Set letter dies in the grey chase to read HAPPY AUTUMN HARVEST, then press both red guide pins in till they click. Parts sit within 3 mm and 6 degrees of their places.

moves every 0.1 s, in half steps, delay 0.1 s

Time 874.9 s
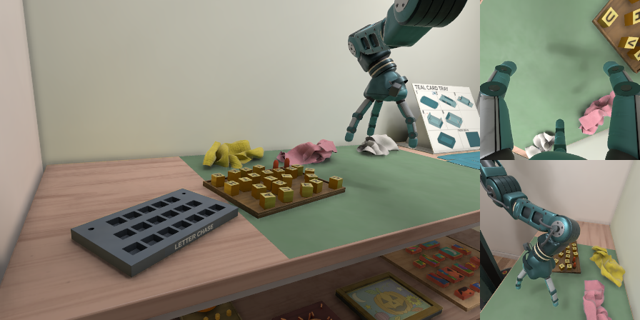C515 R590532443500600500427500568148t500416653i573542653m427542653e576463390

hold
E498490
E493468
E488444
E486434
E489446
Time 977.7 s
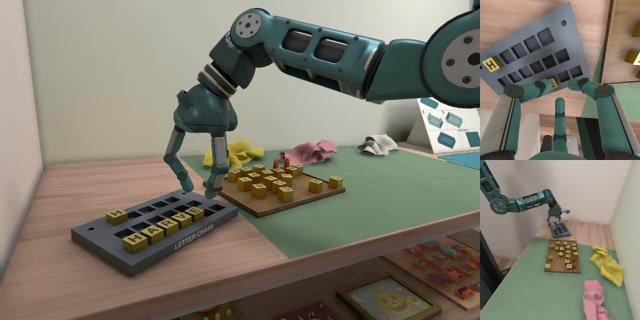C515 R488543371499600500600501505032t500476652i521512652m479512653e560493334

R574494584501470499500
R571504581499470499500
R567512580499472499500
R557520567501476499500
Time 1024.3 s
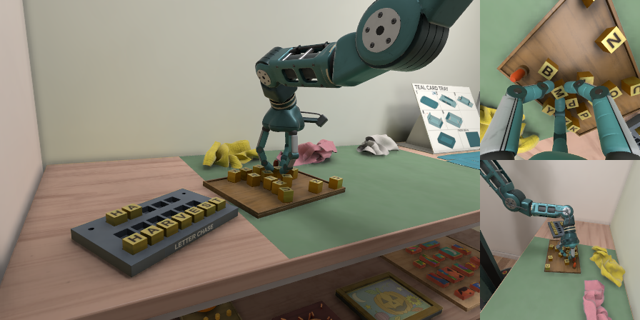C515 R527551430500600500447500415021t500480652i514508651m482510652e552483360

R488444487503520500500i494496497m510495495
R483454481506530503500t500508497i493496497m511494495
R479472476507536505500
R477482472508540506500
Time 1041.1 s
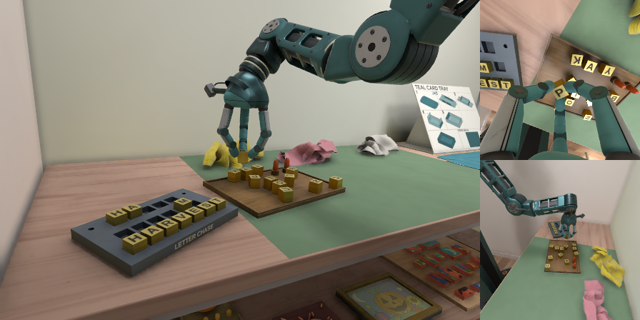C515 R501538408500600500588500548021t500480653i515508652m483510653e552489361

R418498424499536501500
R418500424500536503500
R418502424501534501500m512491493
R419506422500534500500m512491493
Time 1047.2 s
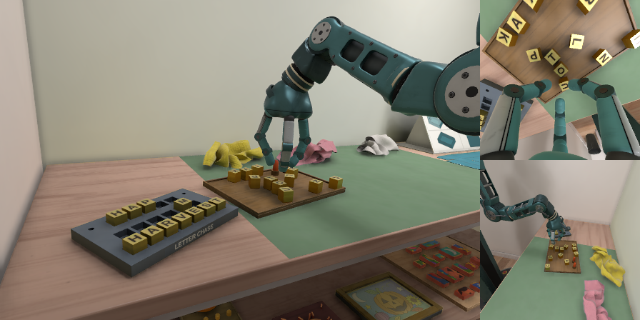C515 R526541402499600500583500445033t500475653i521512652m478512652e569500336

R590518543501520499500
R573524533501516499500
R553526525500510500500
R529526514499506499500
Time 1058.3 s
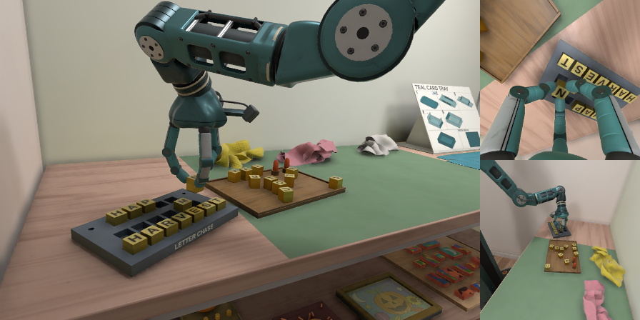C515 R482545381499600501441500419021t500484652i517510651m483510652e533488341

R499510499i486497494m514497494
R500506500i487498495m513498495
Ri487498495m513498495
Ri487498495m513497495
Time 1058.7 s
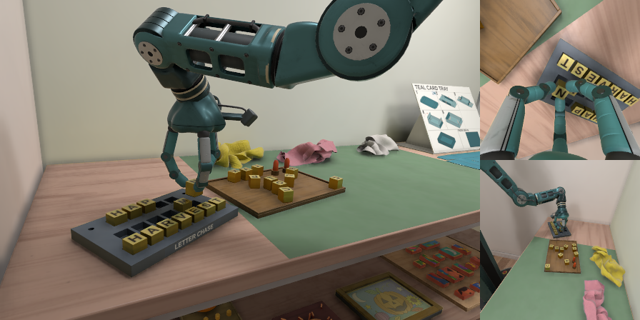C515 R482546381500600500443500418021t500484652i517510651m483510652e533488341

R500500500i486498494m513497494
Ri486497494m514497494
R500500500i486498495m514497494
R500506500i487498495m513497495
R500512500i487498495m513497495
R500514500i487498494m513497494
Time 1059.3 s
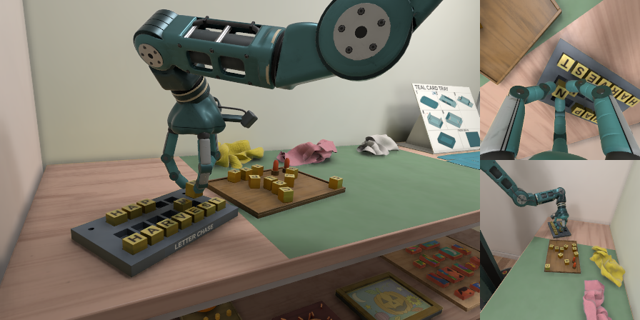C515 R482547381500600500442500418021t500484652i517510652m483510652e533488341

R500514500i486497494m514497494
R500512500i486497494m514497494
R500510500i487498495m513497494
R500508500i487498495m513497494
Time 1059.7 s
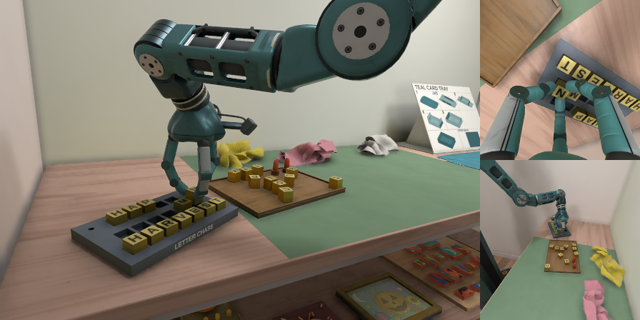C515 R482550381500600500442500418021t500484652i517510651m483510652e532488341

R500508500i487498495m513497494
R500510500i487498495m513497495
R500510500i487498495m513497495
R500508500i487498495m513498495
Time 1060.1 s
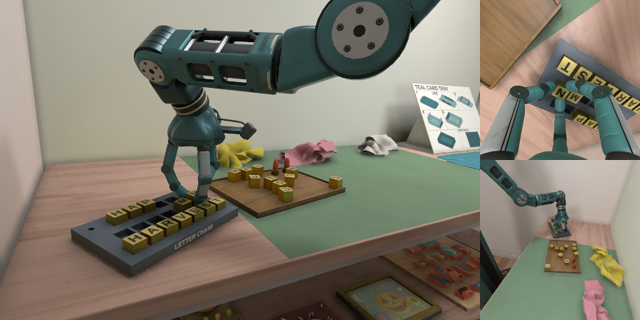C515 R482552381500600500443500418021t500484652i517510652m483510652e532488341

R500506500i486498494m514497494
Ri486498494m514497494
Ri487498495m513497494
R501500499499500499500i487498495m513497494
Ri487498495m513497494
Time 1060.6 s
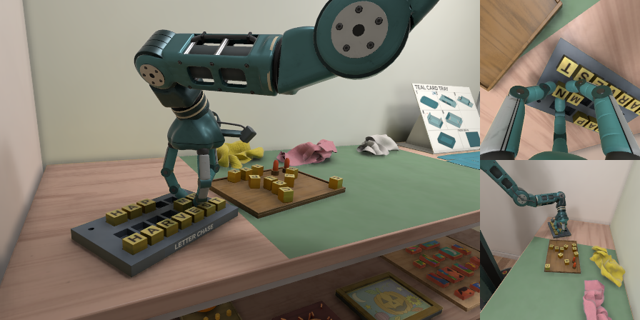C515 R482554381500600500443500418021t500484652i517510651m483510652e532487341

Ri487498495m513497494
Rt500502499i490498496m510498496
Rt500501500i497500499m503499499
Rt500499500i501500500m499500500
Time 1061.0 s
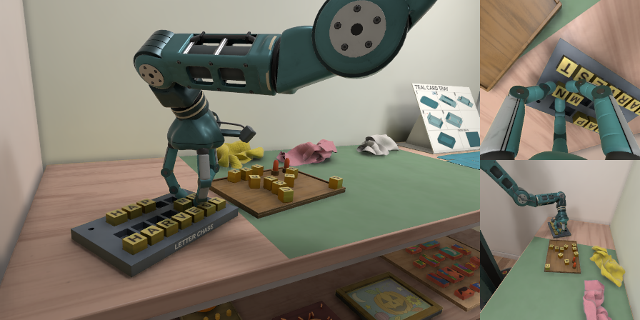C515 R482554381501600500442500418021t500484652i517510651m483510652e532487341

Rt500498500i501501500
Rt500498500i502501500m499501500
Rt500498500i502501500
Rt500498500i503502500m499500499
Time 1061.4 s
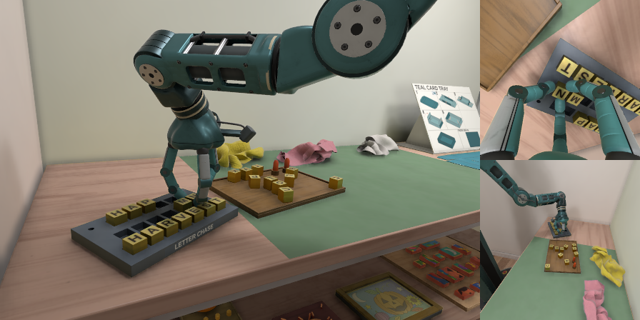C515 R482554381501600500442500418024t500482652i518510651m480511652e532487341

hold
R500498500
R501482501i503502501
R506464503500502500500t500499500i505503501m499500500
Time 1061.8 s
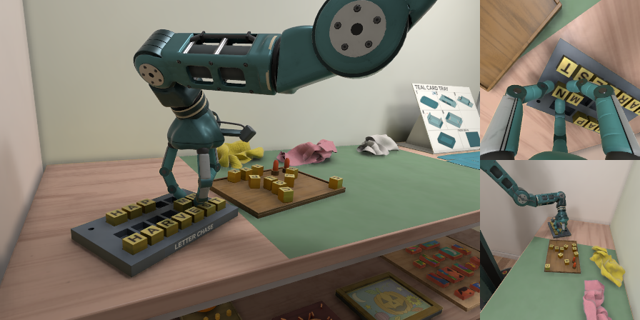C515 R482553381501600500443500418027t500480652i519511651m480512652e532487341

R526450514501508501500t500498500i502501501
R554448527500516500500t500497501i500500501m500500501
R582460540500522500500t500497501m500500501
R598474549500526500500
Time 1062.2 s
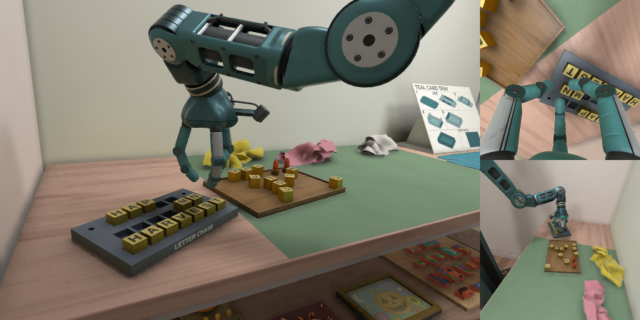C515 R489543384500600500436500423031t500478652i522512652m479512652e536490342

R606486552500528500500t500498500
R606492552500530500500
R605498551501530499500
R605500553500530497500
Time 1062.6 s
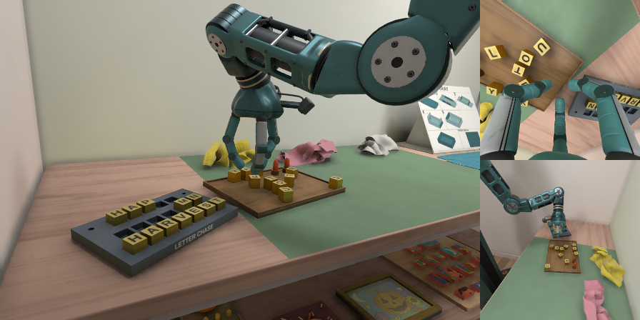C515 R511541395499600500422499437032t500475653i521512652m479512652e547494344

R605500553500528497500
R605500553501528499500
R605502551501530499500
R605504551501530499500
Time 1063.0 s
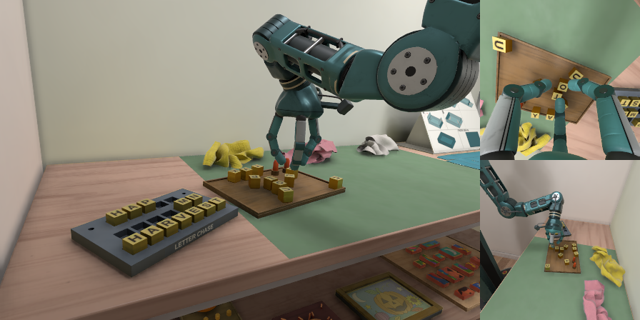C515 R533541406500600500411500455032t500475653i521512652m479512652e556496347

R602510551500528500500
R597516547500526500500
R580522541501522499500
R559526530500516497500
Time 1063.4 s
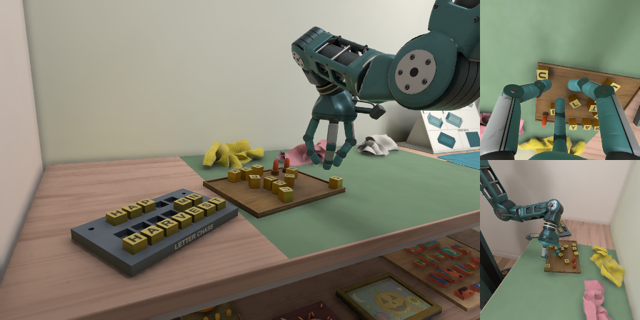C515 R553543416499600500404499473032t500475653i521512652m479512652e562496351

R535526517500510497500
R515522508
R501514501
R500508500
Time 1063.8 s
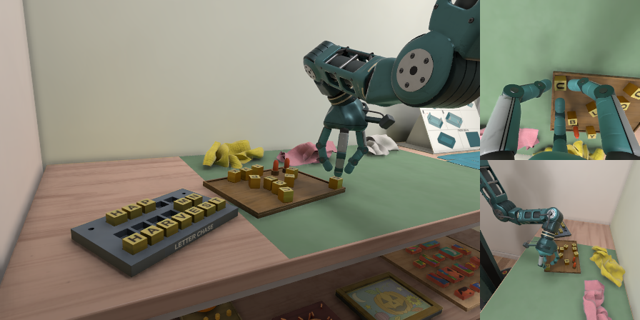C515 R560548419500600500402500479032t500475653i521512652m479512652e565495354

hold
hold
hold
R499506499501500501500
R499514499
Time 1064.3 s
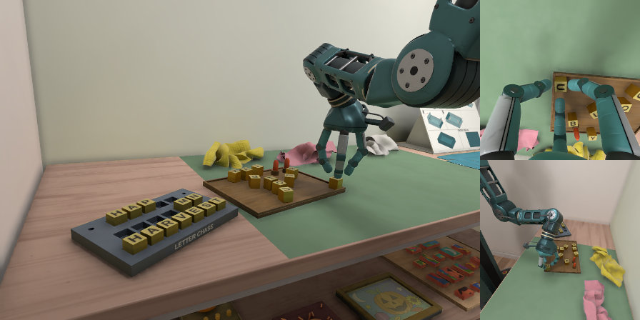C515 R560549419501600500402501479032t500475653i521512652m479512652e565495354

R499518499
R500518500
R500514500
R500510500
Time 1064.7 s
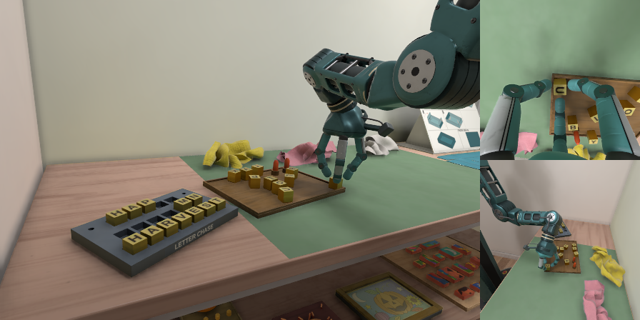C515 R560552419500600500402500479032t500475653i521512652m479512652e565495353

R500506500
hold
hold
Rt500503500i498499500m502499500
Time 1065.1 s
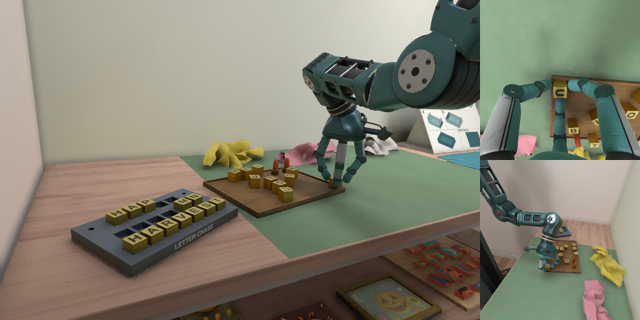C515 R560553419500600500402500479032t500475653i521512652m479512652e565495353

Rt500505500i496498500m504498500
Rt500505500m504498500
Rt500505500i496498500m504497500
Rt500500499i501500500m504497500
Rt500502499i498499499m502499499
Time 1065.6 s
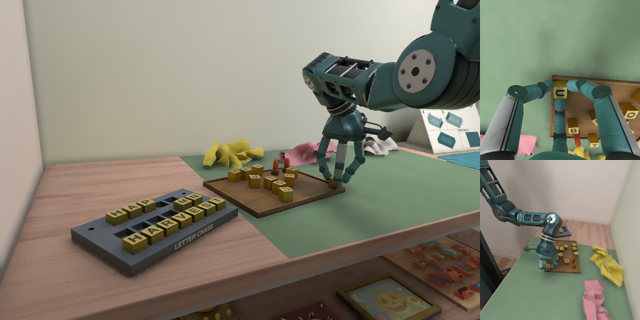C515 R560553419500600500402500479025t500480653i519511653m483510653e565495353

Rt500506498i493496497m506497497
Rt500508497i490494496m507496496
hold
hold
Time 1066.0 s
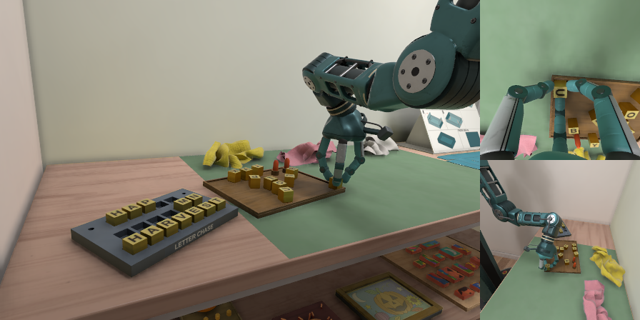C515 R560553419500600500402500479022t500480653i518510653m484509652e565495353

R500482500
R504464502
R526452508500490500500
R556454514500480500500
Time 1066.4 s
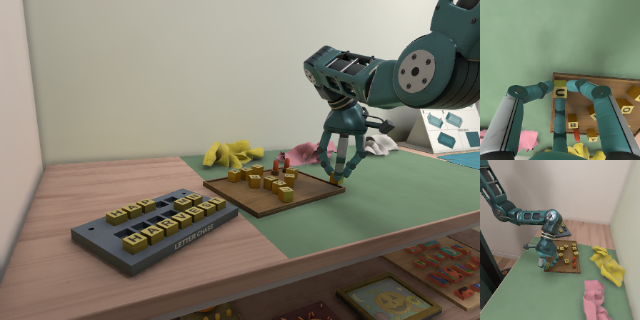C515 R560549419500600500402500479022t500481652i518510653m484509652e565495353

R587470521500470500500t500507497i490494495m507496496
R606486525500464500500t500508497i489493495m508496496
R615496529500462500500t500509496i488492494m509495495
R613502530501460499500i488492494
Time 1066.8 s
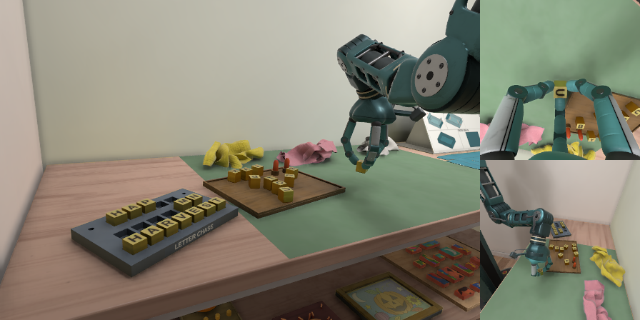C515 R579544424499600500409500458022t500481652i518510653m485509652e571496352

R610510530500460497500i489493494
R599518526500464497500i489492494
R564536517501478499500
R528552507
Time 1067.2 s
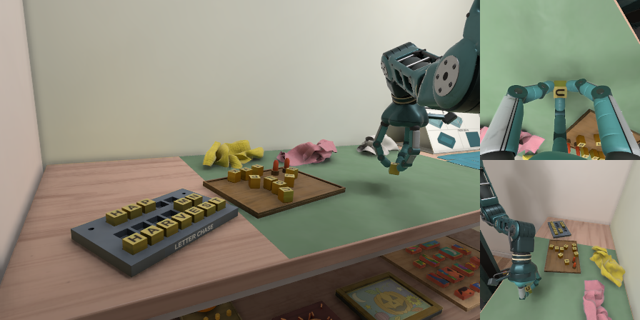C515 R600546430500600500423500436021t500481652i518510652m485509651e578496353

R503546500
R499530499
R497516500i489492494m508496496
R500508500i489492494
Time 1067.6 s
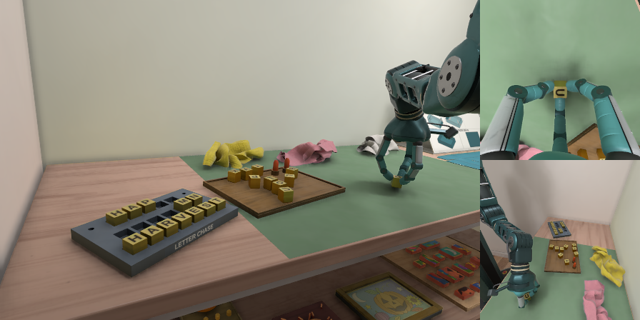C515 R602555430500600500424500435021t500481652i518510652m485509651e580496353

Ri489492494
Ri489492494
Ri489492494
Ri489492494
Rt500507497i492494495m506497497
Rt500502499i497498499m502499499
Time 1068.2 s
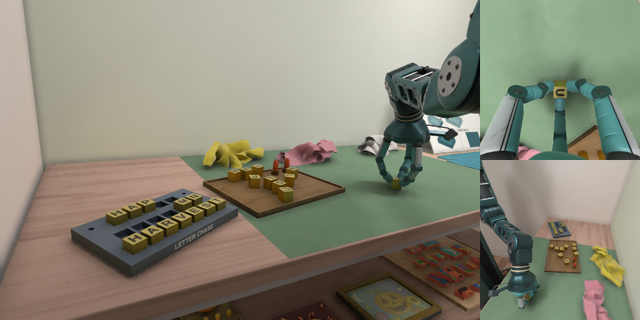C515 R602555430500600500424500435021t500481652i517510652m485509651e580496353

Rt500499500i501500500m499500500
Rt500499500m499501500
Rt500498500i501501500m498501500
Rt500498500i502501500m498501500
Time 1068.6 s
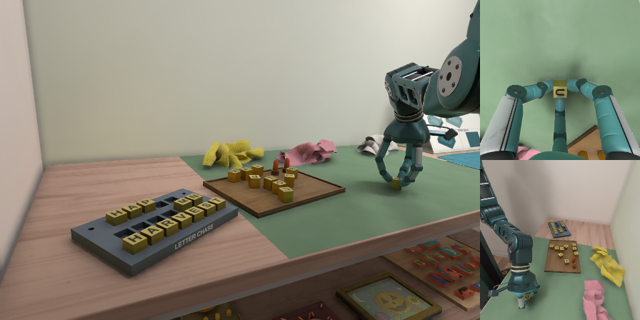C515 R602555430500600500424500435025t500479653i519511653m484509652e580496353

hold
hold
R500498500t500499500m498501500
R499484499
R499468499t500499500m497501501
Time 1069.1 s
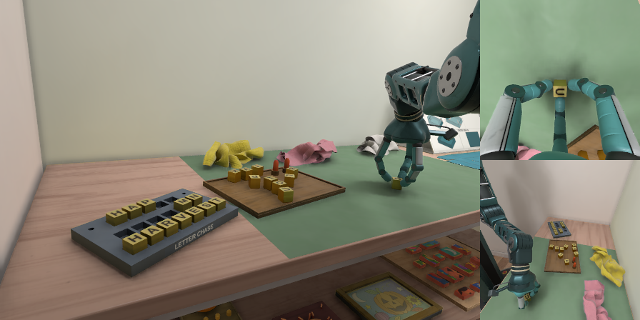C515 R602555430500600500424500435029t500477653i521512653m481511652e580496353

R500468500500510500500
R500478500500522500500
R500486500500532500500
R499492501500538500500
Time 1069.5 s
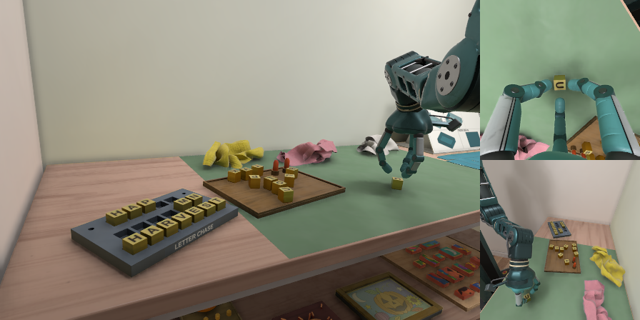C515 R602549430500600501418501443031t500476653i521512653m479512653e579496354

R500494500499540501500
R500496500499540501500
R500498500500538500500
R500502500499538499500
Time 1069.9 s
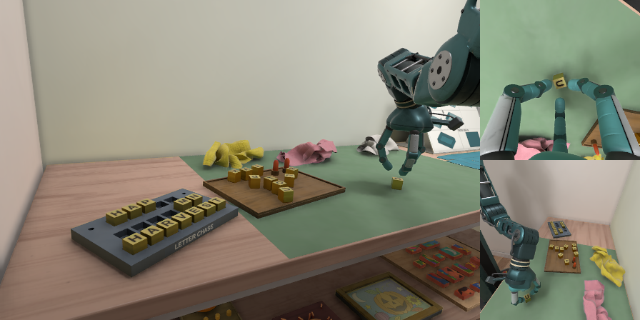C515 R602548430500600500405500468031t500476653i521512653m479512653e579494358

R500504500499540499500
R500506500500540500500
R500504500500540500500
R499506499500538500500
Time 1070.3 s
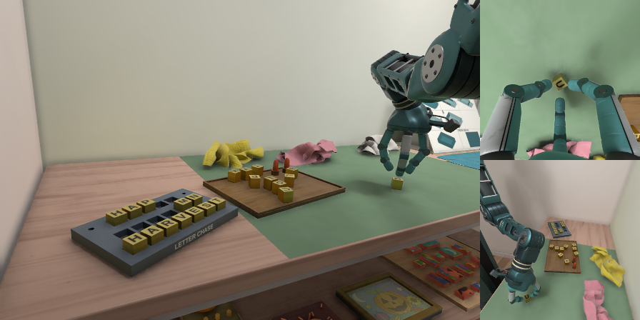C515 R602549430500600500400500496031t500476653i521512653m479512653e579492363

R500504500500538500500
R500506500500536500500
R501502501500530500500
R500504500499522501500
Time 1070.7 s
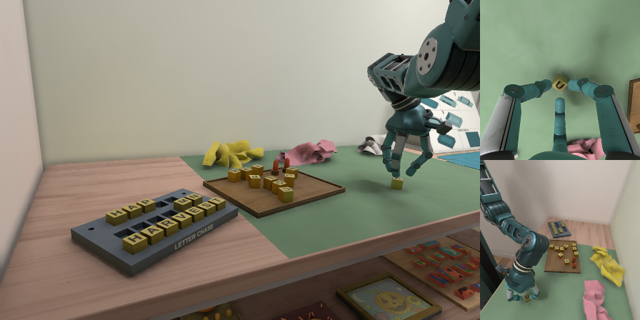C515 R602550430501600500402501522031t500476653i521512653m479512653e579489368

R500502500499516501500
R499502499500510500500
hold
R500500500500502500500
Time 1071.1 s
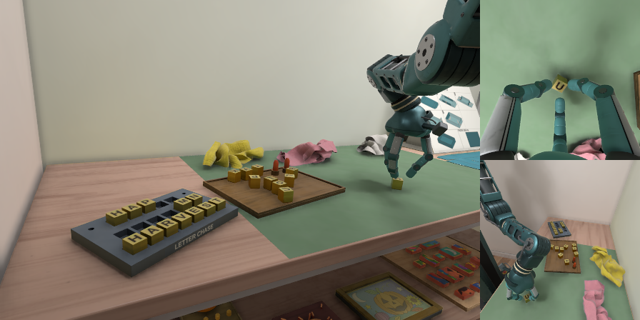C515 R602550430500600500405500532031t500476653i521512653m479512653e580487370

hold
hold
hold
R500506500
R500514500500502500500
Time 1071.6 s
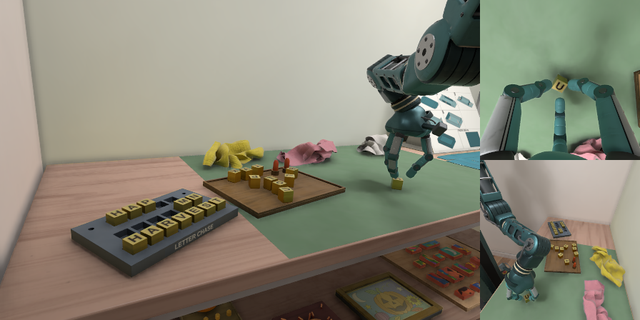C515 R602551430500600500406500533031t500476653i521512653m479512653e580487370

R500518500
R500518500
R501516499
R500510500
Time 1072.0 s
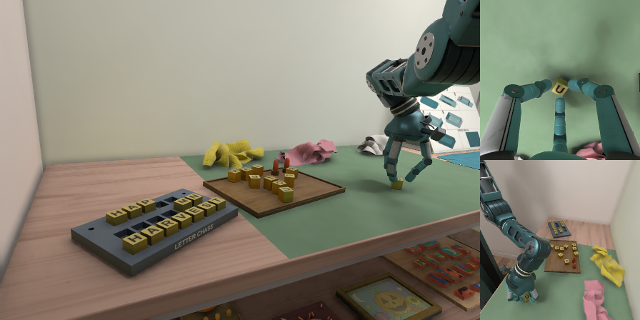C515 R602554430500600500406500534031t500476653i521512653m479512653e580487371

R500506500
hold
hold
Rt500503500i497498500m503498500
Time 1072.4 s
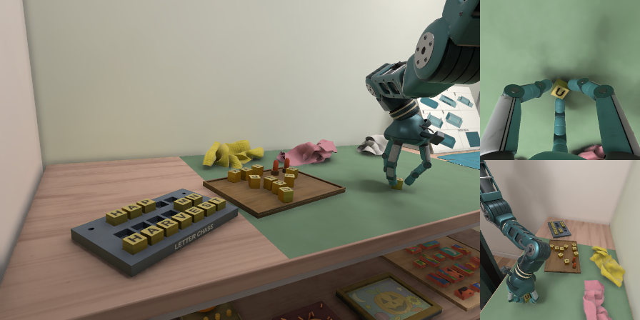C515 R602555430500600500406500534031t500476653i521512653m479512653e580486371

Rt500505500i495497500m505497500
Rt500505500
Rt500505500i499499500m502499500
Rt500505500i500500499m500500499
Rt500502499i495497498m505497498
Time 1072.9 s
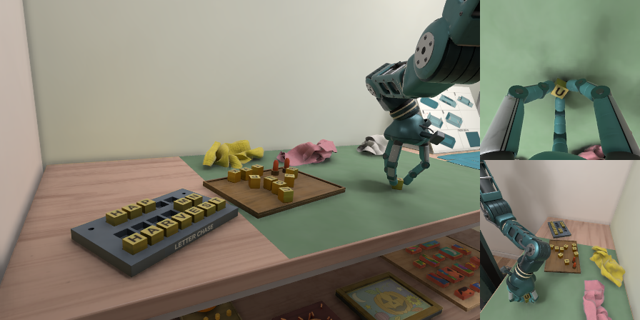C515 R602555430500600500406500534024t500481653i519511653m482511653e580486371

Rt500505497i490494495m510494495
Rt500506496i486492494m514492494
Rt500507497
Rt500506497i487493494m513493494
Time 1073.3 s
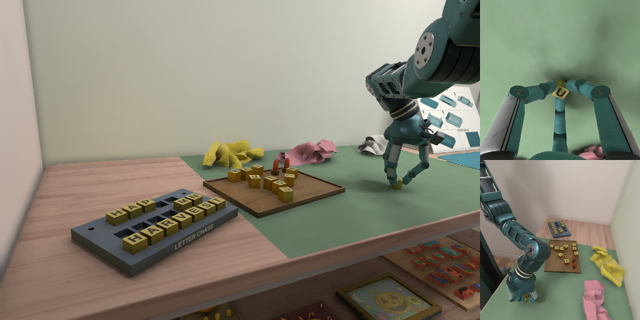C515 R602555430500600500406500534021t500484652i517510653m483510653e580487371

Ri487493494m512494494
Ri487493494m512494494
Ri487494494m513494494
R500496500i487494494m513494494
R500482500
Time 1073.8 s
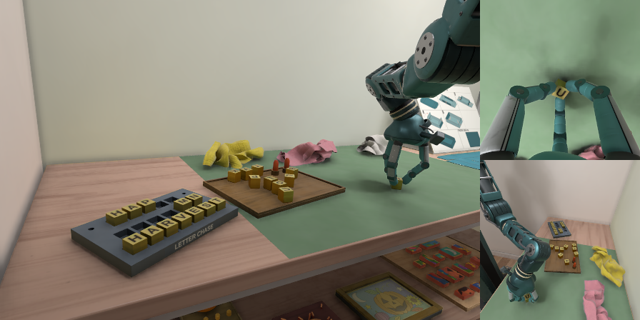C515 R602555430500600500406500534020t500484651i517510653m483510653e580487371

R499462499i487494494m513494494
R490440495504502499500i487494494m513494494
R479430489510506499500i487494494m513494494
R467442481520512498500i487494494m513495494
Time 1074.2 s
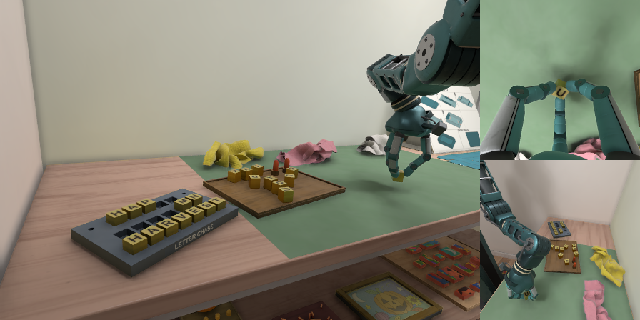C515 R601548430501600501406500534020t500484651i517510653m483510653e579488370

R459464475530516497500t500505498i487494494m513495494
R455480474534518499500i486494494m513495494
R456486475535518500500i486495494m513495494
R456490475535518503500i486495494m513495494
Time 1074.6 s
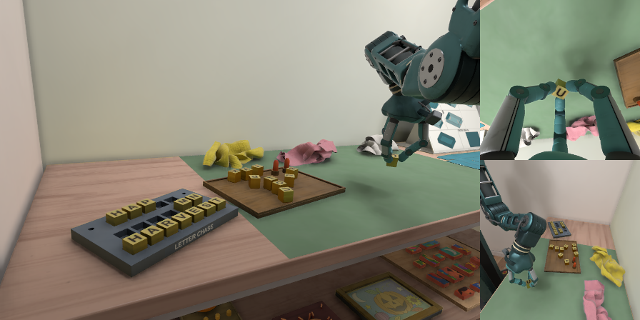C515 R594539426503598520410494543020t500484652i517510653m483510653e576494357

R452494473534518507500i486495494m513495494
R448496472532518512500i486495494m514495494
R446498470529520514500i486495494m514495494
R442498469527520518500i486495494m514495494
